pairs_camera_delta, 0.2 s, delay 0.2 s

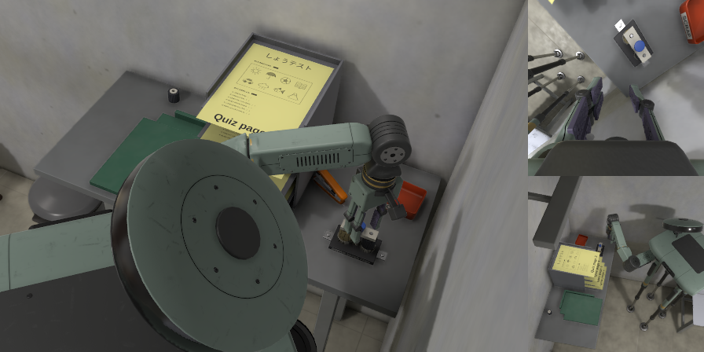R 205 101 1252, -5 66 75, 90 -30 33, 44. Base. Camera 1982, 5 -66 -75

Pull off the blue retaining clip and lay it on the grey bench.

position x=+4 y=-18 z=+31 rotation rx=+1.0 ry=-10.9 rz=-12.7 | base forward=+0 left=+0 turn_left=+0.0
